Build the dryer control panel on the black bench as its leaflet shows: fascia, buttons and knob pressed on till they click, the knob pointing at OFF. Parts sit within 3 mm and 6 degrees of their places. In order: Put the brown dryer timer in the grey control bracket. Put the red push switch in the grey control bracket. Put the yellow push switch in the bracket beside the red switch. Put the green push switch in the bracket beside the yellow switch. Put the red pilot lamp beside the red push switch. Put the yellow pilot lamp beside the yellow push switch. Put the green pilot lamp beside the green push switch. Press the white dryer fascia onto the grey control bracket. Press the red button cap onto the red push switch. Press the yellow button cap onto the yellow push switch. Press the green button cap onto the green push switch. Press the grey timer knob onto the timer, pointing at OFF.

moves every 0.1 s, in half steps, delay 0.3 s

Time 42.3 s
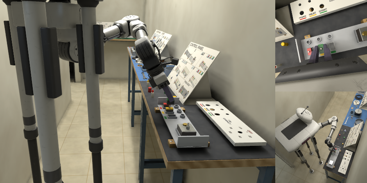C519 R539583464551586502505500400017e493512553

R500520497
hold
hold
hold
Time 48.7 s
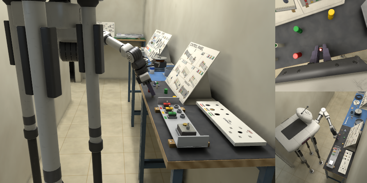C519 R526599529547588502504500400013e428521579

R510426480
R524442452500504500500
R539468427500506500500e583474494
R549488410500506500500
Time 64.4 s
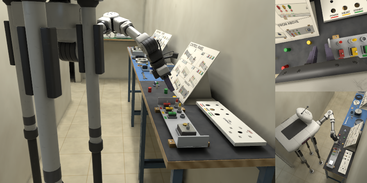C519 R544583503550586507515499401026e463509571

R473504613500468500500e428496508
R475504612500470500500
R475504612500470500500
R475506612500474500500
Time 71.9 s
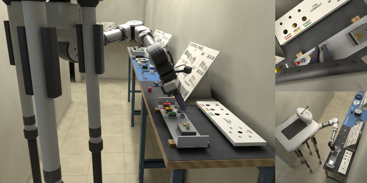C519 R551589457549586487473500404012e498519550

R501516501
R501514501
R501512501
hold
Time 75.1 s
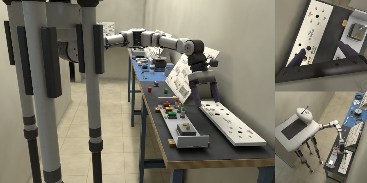C519 R575582453524588458419495442110e502528547

R542504495500540503500
R542512495501538501500
R541520496501534501500
R528528499500524500500
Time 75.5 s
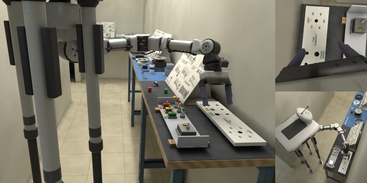C519 R584583452510588454406493467110e509534538

R514532499500512500500
R507522501500504500500
R503508500
hold
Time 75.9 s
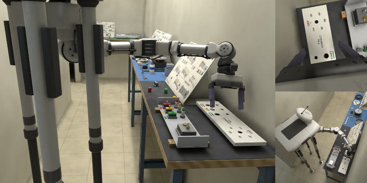C519 R591586451497588453401491490110e515537526

hold
R500510503501500499500
R500520503503500500500
R501524501
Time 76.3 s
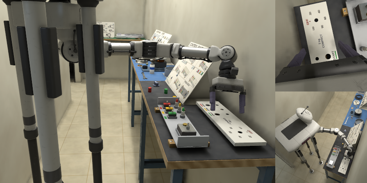C519 R592589451496588453401491492110e516539524

R500522500
R500518500
R497514500
R494508500501500499500
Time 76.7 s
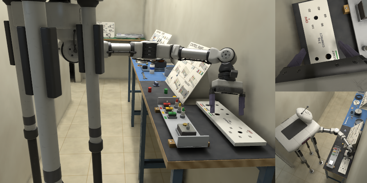C519 R592592451496589455401491492110e516540524

R492504500500500497500
R493504499501500493500
R496506499501500490500
R499506499502500489500
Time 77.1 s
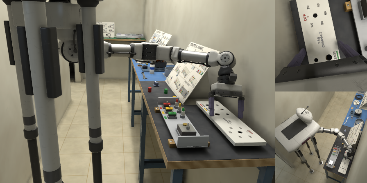C519 R591595451496589455401491491110e516541525

R500506500501500490500
R500504500501500493500
hold
hold
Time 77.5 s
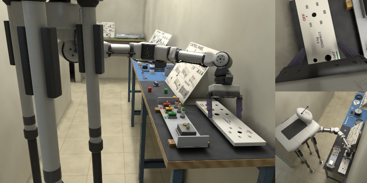C519 R591596451502589455400498492110e514542528

R500506500
R501512501
R501516501
R503514500
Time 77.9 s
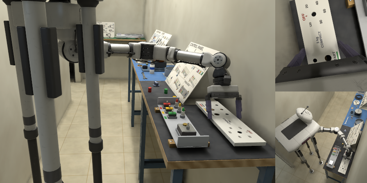C519 R591597451505589456400501492110e513542530

hold
R500502500
hold
R500500500500500500460
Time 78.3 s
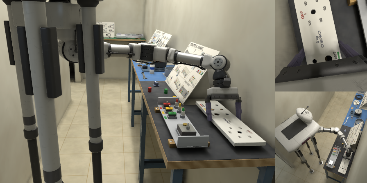C519 R591599451505589456400501492110e514543529

R500500500500500500460
R500500500500500500460
R500500500500500500490
R500500500500500500490
R500500500500500500490
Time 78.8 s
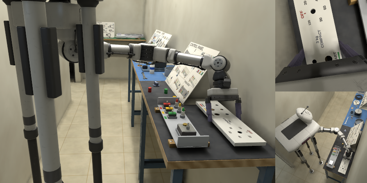C519 R591600451505589456400501492108e514543529

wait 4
R500480500
R497458500
R494432500
R487426499
R461438495
R432460492
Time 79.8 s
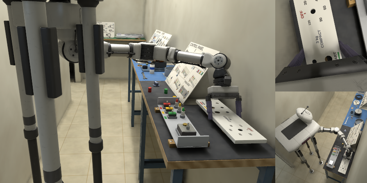C519 R591596451505589456400501491108e514541530

R412482490
R403496488
R400504488
R403504488499500501500
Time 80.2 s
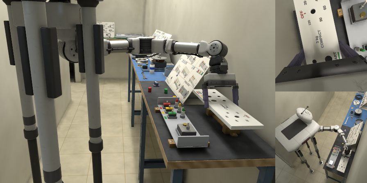C519 R583584450505589456400501491108e511535535

R416504489
R433502491
R463502496
R487500499
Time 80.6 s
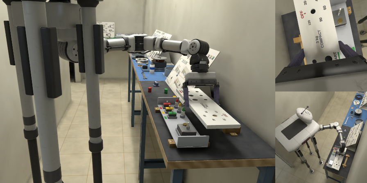C519 R564583449505589455400501491108e503533546

hold
hold
R479500497
R459504495
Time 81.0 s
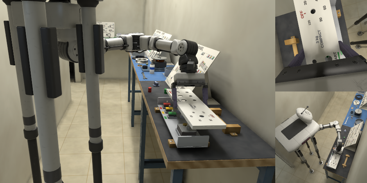C519 R555584448505589455400501491108e500533550

R450506496
R456510495499502501500
R469516496
R483522498
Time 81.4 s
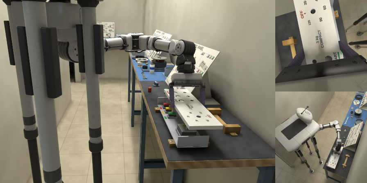C519 R551584447505589455400501491108e499533551

R493516499
hold
hold
hold
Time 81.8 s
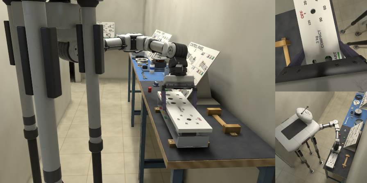C519 R544587447504589454400500492108e497534553

R501506499501500499500
R501512499
R500514500
R500514500
R500512500
